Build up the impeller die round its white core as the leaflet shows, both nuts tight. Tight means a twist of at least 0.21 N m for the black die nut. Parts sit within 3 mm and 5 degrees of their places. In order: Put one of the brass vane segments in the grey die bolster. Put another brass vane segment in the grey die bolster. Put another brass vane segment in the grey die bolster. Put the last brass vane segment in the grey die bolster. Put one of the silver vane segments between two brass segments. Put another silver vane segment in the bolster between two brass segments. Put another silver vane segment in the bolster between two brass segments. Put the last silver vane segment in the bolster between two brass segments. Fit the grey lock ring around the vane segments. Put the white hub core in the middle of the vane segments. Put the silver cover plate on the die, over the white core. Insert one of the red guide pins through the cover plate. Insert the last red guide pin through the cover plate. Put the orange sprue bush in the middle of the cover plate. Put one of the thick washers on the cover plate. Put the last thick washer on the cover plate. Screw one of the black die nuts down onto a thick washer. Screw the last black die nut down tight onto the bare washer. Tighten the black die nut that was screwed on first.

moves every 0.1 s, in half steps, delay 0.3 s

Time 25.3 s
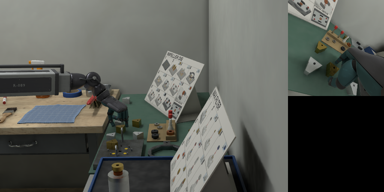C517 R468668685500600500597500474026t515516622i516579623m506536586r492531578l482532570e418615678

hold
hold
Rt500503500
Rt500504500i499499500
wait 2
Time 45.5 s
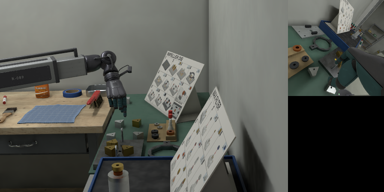C517 R476643664508600502535499406026t515516622i515578623m507536587r492531578l482532570e435595680

R524548591497434503500
R523554587497438503500
R523558581497442503500
R520552570499450501500
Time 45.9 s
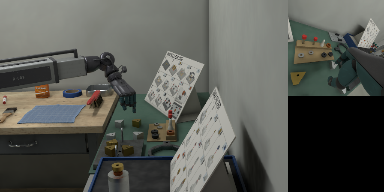C517 R481650684502600502576499435026t515516622i515578623m507536587r492531578l482532570e434601689

R515538550500464500500
R510524530500478500500
R504512513
hold
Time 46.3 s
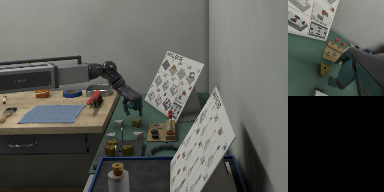C517 R485661700500600499596500470026t515516622i515578623m507536587r492531578l482532570e436609694

hold
hold
hold
hold
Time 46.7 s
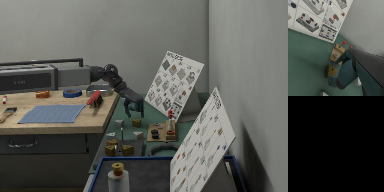C517 R486663703500600499597500477026t515516622i515578623m507536587r492531578l482532570e436611695

R501502499
hold
hold
R501500499
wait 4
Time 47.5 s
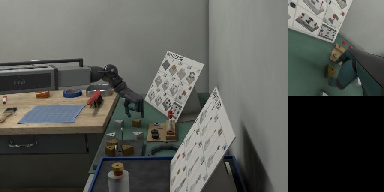C517 R486663703500600499597500477026t515516622i515578623m507536587r492531578l482532570e436611695

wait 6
R501516499
R501532496
R500536497503500500500
R500532497
R500518497
hold
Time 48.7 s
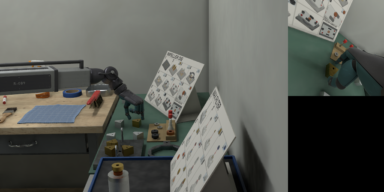C517 R486666703500600499597500477026t515516622i515578623m507536587r492531578l482532570e436614694

hold
hold
hold
hold
hold
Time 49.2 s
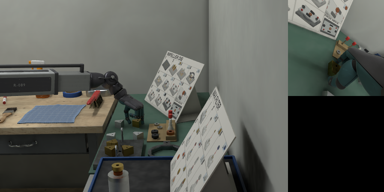C517 R485670702500600501597500477026t515516622i515578623m507536587r492531578l482532570e436617694

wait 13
Ri500505500
Rt500504500i500502500
hold
hold
Rt500502500
Rt500503500
Ri500504500
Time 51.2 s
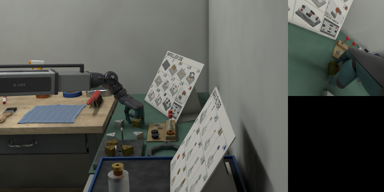C517 R485670702500600501597500477023t516520622i515580623m507536587r492531578l482532570e436617694

Rt500503500
Rt500503500
Rt500503500
Rt500501499i500498500
Rt500507498i500491501m500500497r500500498l501500499
Rt501515496i501484500m500498496r500499496l501499496
Rt501519494i501481499m500498496r500499496l502499496
